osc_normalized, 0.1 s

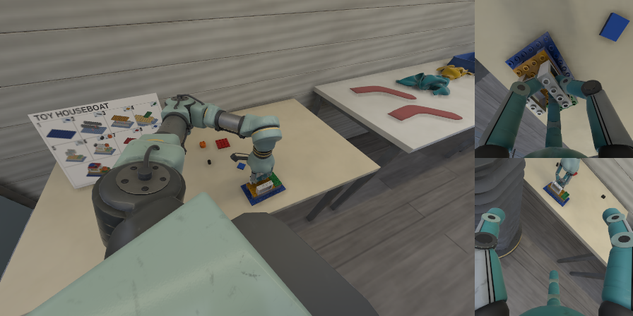R 385 -188 275, -4 82 -56, 100 3 -2, 142, tips 0 -82 147, 71 41 147, -71 41 147. L 366 265 61, 2 2 -100, 29 96 2, 0, tips 0 9 146, 6 -3 146, -5 -2 146. Base. Camera 77 58 575, 44 49 -75, 75 -67 0

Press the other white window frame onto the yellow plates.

[0.000, 0.000, 0.000, 0.000, 0.000, 0.000, -1.00, 0.000, 0.000, 0.000, 0.000, 0.000, 0.000, 0.000, 0.000, 0.000, 0.005, -0.003, -0.001, 0.000, 0.000, 0.000, 0.68, 0.000, 0.000, 0.000, 0.000, 0.000, 0.000, 0.000, 0.000, 0.000, 0.000, 0.000, 0.000]
